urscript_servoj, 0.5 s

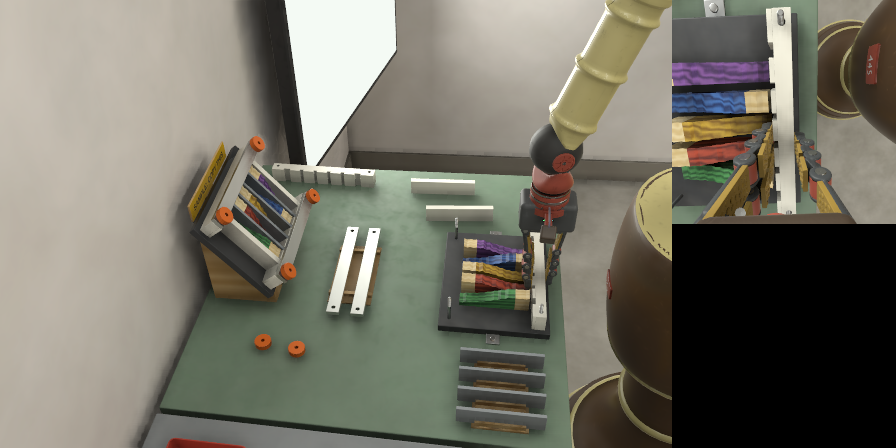R joints -16 -8 44 122 0 21 105, 346 90 54, 0 0 -100, -100 -1 0, 22. Torso joints 186. Base. Camera 451 1081 1022, 20 -73 -65, -98 -19 -8
servoj([-0.2751, -0.1336, 0.7712, 2.1368, 0.0050, 0.3609, 1.8295])
rq_move(212)
set_torso([0.186])
set_base([0.000, 0.000, 0.0000])

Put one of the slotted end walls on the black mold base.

servoj([-0.2731, -0.1316, 0.7710, 2.1353, 0.0032, 0.3622, 1.8292])
rq_move(183)
